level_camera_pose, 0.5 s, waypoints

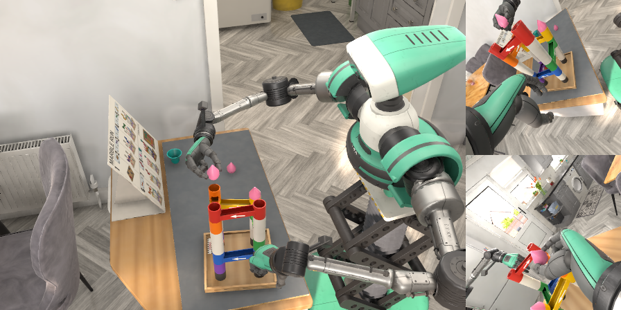R -94 885 979, 58 12 -81, -82 5 -57, 17, tips 15 25 124, 15 70 126, 6 45 66, -10 42 58, -22 41 53. L 63 1007 707, -1 100 0, 51 0 -86, 46, tips 15 -16 124, 24 -77 125, 7 -77 125, -10 -40 66, -22 -39 60. Base. Camera 1942, -2 64 76, 100 4 0
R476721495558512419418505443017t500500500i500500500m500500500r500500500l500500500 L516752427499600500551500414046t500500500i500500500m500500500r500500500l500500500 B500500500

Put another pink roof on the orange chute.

R477724493557510419418505443003t500506499i501493499 L516752427500600499551500414047i500501500
